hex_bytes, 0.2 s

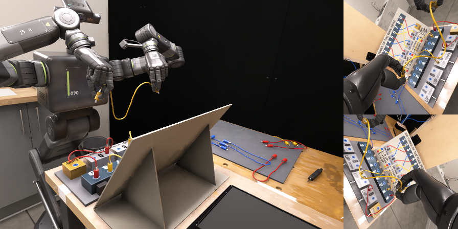R -213 163 629, -3 99 -17, 98 0 -18, 6, tips 16 35 123, 24 54 125, 6 58 125, -10 43 56, -22 42 51. L -53 164 820, 17 98 6, -33 0 94, 7, tips 15 -34 124, 23 -58 125, 6 -56 125, -10 -43 56, -22 -42 51. Base. Camera 1292, 3 32 95, 100 -8 0

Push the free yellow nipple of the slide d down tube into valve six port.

7D18498487877F77DBFFF80080080080080080080080080080080080080080080086078184C800897801FFF800800800800800800800800800800800800800800800800800800
